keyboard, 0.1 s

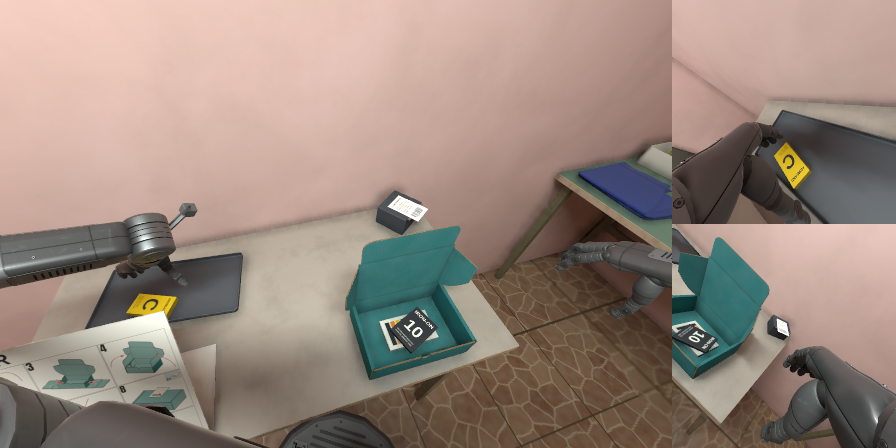R 470 429 253, -7 99 12, -47 -14 87, 88, tips 15 -5 124, 21 98 125, 4 99 125, -12 99 121, -28 99 105. L -421 542 355, -1 100 0, 93 1 -36, 96, tips 15 15 122, 21 -108 123, 4 -109 124, -13 -110 120, -28 -107 100. Base. Head 14 46. Camera 1481, 0 72 70, 100 0 0

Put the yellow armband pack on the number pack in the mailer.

L> a19 f11 s3 q4 thumb 1 0 0
